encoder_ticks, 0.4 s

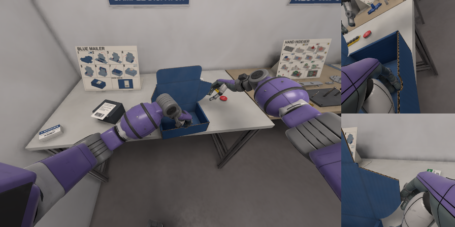R joints 86 21 -58 38 105 -57 -11, 662 -87 994, -21 59 -78, 93 35 2, 40, tips 15 19 124, 21 74 125, 4 75 126, -12 75 122. L joints 55 23 -47 95 40 -73 4, 491 30 881, -7 7 -99, -72 69 10, 56, tips 15 -11 124, 21 -81 125, 4 -83 125, -13 -83 122. Torso joints 489. Base. Head 12 47. Camera 130 18 1381, 67 14 -73, 21 -98 0
3028,2292,1385,2480,3241,1405,1918,40,15,19,124,21,74,125,4,75,126,-12,75,122,2671,2306,1511,3134,2504,1213,2090,56,15,-11,124,21,-81,125,4,-83,125,-13,-83,122,489,0,0,2048,2185,2584

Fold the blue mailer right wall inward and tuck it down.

2996,2343,1374,2566,3278,1359,1890,40,15,19,124,21,75,125,4,75,126,-12,75,122,2671,2297,1501,3108,2502,1209,2086,65,15,-11,124,22,-96,125,3,-86,126,-13,-83,122,490,0,0,2048,2185,2584
